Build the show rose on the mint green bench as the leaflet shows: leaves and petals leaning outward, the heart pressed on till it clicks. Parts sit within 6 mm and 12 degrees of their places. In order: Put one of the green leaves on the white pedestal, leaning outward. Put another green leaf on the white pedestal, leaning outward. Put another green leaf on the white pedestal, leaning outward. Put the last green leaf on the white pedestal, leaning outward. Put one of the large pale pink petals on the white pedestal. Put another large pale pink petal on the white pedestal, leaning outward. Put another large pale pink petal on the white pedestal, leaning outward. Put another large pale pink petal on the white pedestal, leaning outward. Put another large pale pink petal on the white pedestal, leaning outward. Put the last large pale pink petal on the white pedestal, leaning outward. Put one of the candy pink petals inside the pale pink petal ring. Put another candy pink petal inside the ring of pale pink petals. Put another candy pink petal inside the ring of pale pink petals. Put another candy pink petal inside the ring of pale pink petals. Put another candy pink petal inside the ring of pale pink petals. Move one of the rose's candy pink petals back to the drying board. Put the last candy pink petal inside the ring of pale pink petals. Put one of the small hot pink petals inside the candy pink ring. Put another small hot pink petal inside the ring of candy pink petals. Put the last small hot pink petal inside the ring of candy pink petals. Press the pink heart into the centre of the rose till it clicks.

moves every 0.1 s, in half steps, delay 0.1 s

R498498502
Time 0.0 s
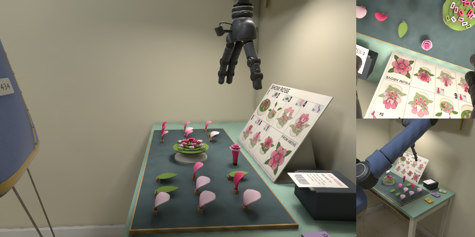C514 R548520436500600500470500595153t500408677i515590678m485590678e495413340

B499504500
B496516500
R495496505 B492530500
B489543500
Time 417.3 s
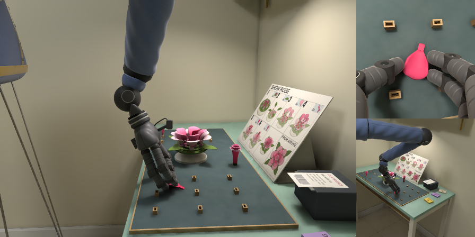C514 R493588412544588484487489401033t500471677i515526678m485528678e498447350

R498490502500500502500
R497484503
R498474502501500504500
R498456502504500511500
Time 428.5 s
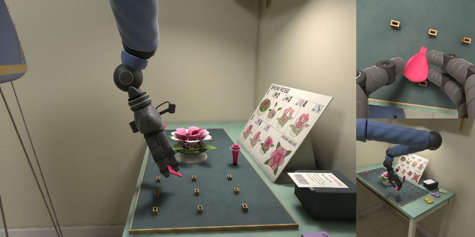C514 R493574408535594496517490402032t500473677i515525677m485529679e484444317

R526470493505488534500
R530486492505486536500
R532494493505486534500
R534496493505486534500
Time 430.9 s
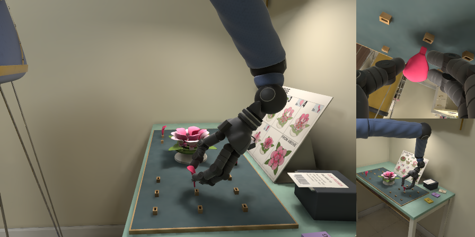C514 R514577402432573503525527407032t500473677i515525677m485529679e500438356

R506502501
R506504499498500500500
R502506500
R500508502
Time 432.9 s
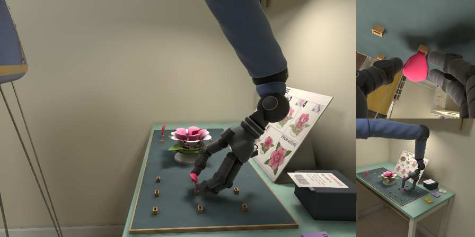C514 R516583402432573503525527407039t500469677i515528678m485533679e501442360

Rm500498499
hold
R502490500
R510480500500498498500
R518460500501496488500
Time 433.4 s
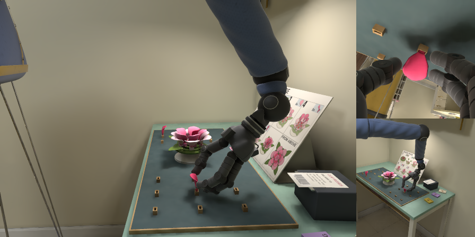C514 R516582401432573503525527407041t500468677i515530678m485531678e501442360

R523446499501492474500
R515444497502490462500
R500454500503490456500
R495466503504492462500
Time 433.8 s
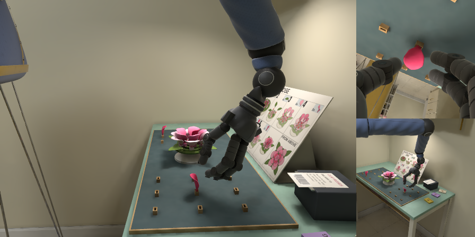C514 R521573401449586500536521409041t500468677i515530678m485531678e498431348

R497478503503496476500e480492451
Re491510476
hold
R498498502500500500500
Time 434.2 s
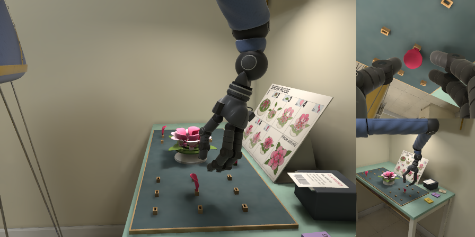C514 R521569401463593500542517411041t500468677i515530678m485531678e493425335

hold
Rt500499499i500502500m500501500
R496492501
R496486501t500499500
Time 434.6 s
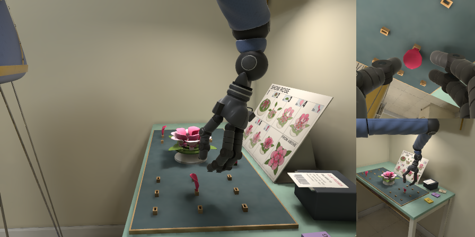C514 R521569401463593500542517411042t500468677i515531678m485532678e493426334

R498476502
R497462503498504500500
R489442504495516495500
R475432501490532490500
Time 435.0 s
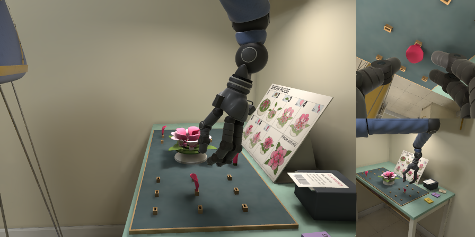C514 R521563402463593500539516409043t500467677i515532678m485532678e492423333

R463450500483550486500e472500441
R454480503477566485500e477524452
R456520503474568488500e490546471
R464554505477558493500e504548499
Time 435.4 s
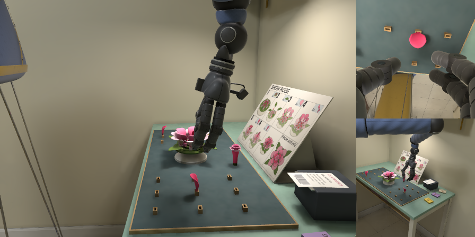C514 R514556401474596500501500400043t500467677i515532678m485532678e486422321

R476570505484538497500
R489562504
R496540501
R496520499
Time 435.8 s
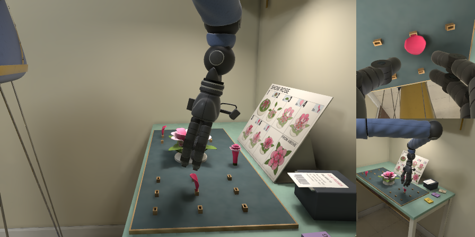C514 R510569402475597496479490403043t500467677i515532678m485532678e488431323

R496506499
hold
hold
R500504502
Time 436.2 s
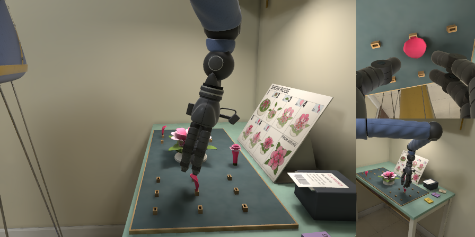C514 R510571402475597496479491403043t500467677i515532678m485532678e488433323

R500512502
R500522502
R500528502
R498526502
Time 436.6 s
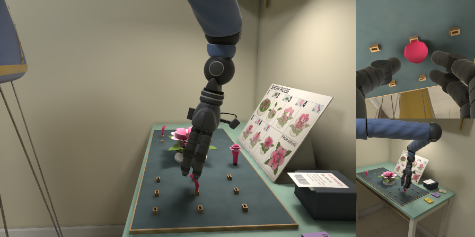C514 R510575402475597496479491403043t500467677i515532678m485532678e488434324

R498518500
R498510500
R498502502
hold
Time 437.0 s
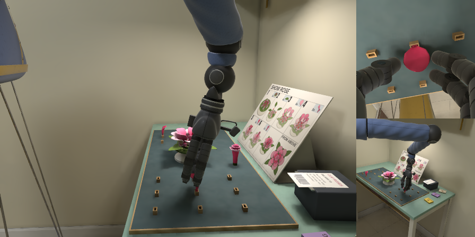C514 R510579402475597496479491403043t500467677i515532678m485532678e489437325

hold
R498498502t500505500i500496500m500495500
R496498501
Rt500506500m500495500
Rt500505500i500500501m500495500
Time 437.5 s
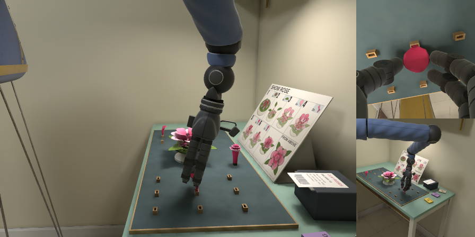C514 R510580402475597496479491403036t500470677i515530678m485528678e489437325

Rt500502499i500499500m500499500
Rt500504498i500496499m500498499
Rt500506498i500492498m500497499
hold
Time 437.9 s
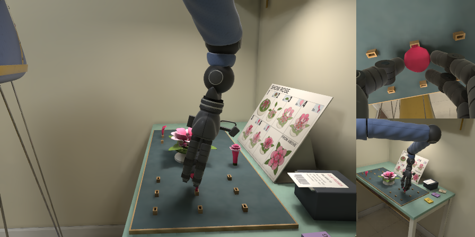C514 R510580402475597496479491403033t500473676i515530678m485525677e489437325

Rt500507498i500492498m500496499
Ri500491498
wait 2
R502496502498500508500
R505492503497502514500
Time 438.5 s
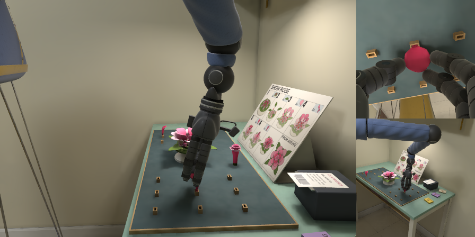C514 R510580402475597496479491403030t500474676i515530678m485521676e489437325

R505486505496502509500
R500478502
R496464501500498500500
R498450502500494500500
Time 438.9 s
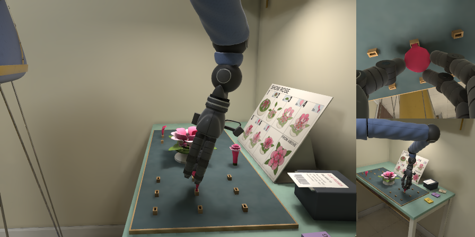C514 R511577402469595495479488403030t500474676i515530678m485521676e490437328

R498432502500492502500e500464502
R498418502500490502500e498452498
R499408504500490502500e497450497
R496408507498492502500e498450502
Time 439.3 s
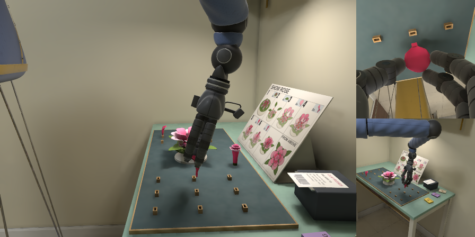C514 R511564402469595494484488402030t500474676i515530678m485521676e489429327

R496416528498492502500e508436530
R493436552499490504500e519440555
R494464574499490504500e527468573
R493484589500490502500
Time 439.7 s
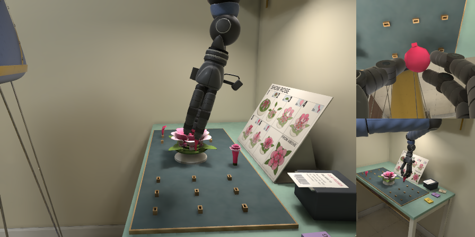C514 R511547407469595491491488401030t500474676i515530678m485521676e490416331

R490498594500492502500
R491498592500492502500e528500588
R488498594500490502500e525478602
R490494594500490500500e520478596
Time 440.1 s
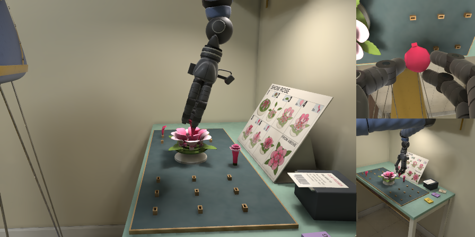C514 R509546427468594489497487401029t500474676i515530678m485521676e497414349

R488496596500492500500e518494590
R491498592500492500500e516506589
R491498592500492500500e512506586
R491498590502490500500
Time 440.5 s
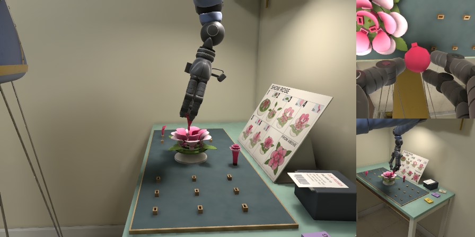C514 R508546446468594486504486401029t500474676i515530678m485521676e501411370

R491500580502490500500
R493504564500492500500
R494506538500494500500
R497506516500494500500t500506499i500490497
